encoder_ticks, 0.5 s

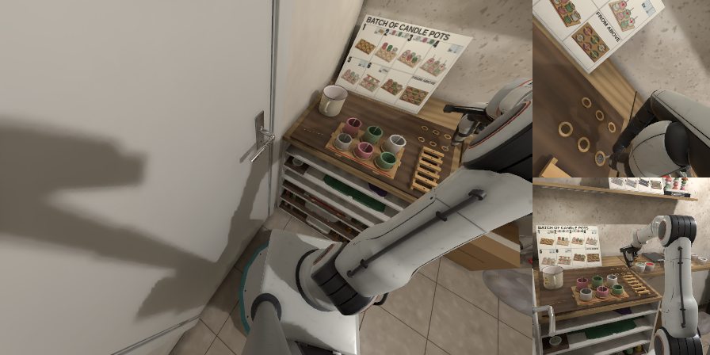R joints 38 21 91 -10 27 -25, 628 -447 68, -2 -27 -96, 92 -38 8, 0, tips 21 55 177, 23 76 179, 9 62 105, -14 57 94, -30 55 85. Torso joints 377. Camera 8 169 578, 50 11 -86, 21 -98 0
2481,2291,3081,1938,2361,1765,0,21,55,177,23,76,179,9,62,105,-14,57,94,-30,55,85,377

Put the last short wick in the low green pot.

2430,2124,3223,1852,2394,1861,0,21,56,176,24,73,178,9,62,103,-14,57,91,-30,55,83,377
